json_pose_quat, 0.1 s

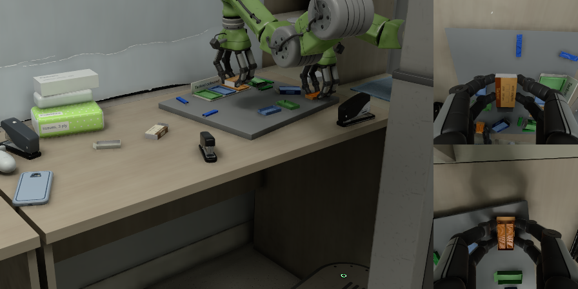R 337 -208 35, 0 0 -100, -98 18 0, 28, tips 18 -21 146, 18 23 146, -18 22 146, -18 -22 146. L 441 60 112, 0 -7 -100, 100 0 0, 32, tips 18 24 146, 18 -24 146, -18 -24 145, -18 24 146. Base. Camera -645 1334 625, 62 -68 -39, -74 -67 1
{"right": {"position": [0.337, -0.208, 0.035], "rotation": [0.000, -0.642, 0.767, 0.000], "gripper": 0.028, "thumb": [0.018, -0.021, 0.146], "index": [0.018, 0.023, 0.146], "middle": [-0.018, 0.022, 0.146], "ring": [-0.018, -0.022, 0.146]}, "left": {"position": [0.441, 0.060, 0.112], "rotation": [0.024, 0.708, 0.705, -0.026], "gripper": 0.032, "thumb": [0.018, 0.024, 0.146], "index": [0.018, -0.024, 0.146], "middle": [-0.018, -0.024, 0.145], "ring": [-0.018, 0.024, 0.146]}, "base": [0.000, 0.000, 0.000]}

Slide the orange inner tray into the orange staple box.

{"right": {"position": [0.340, -0.202, 0.049], "rotation": [0.000, -0.645, 0.764, 0.001], "gripper": 0.013, "thumb": [0.018, -0.014, 0.144], "index": [0.018, 0.011, 0.143], "middle": [-0.018, 0.011, 0.143], "ring": [-0.018, -0.012, 0.143]}, "left": {"position": [0.441, 0.060, 0.113], "gripper": 0.017, "thumb": [0.018, 0.017, 0.144], "index": [0.018, -0.012, 0.142], "middle": [-0.018, -0.011, 0.141], "ring": [-0.018, 0.011, 0.143]}}
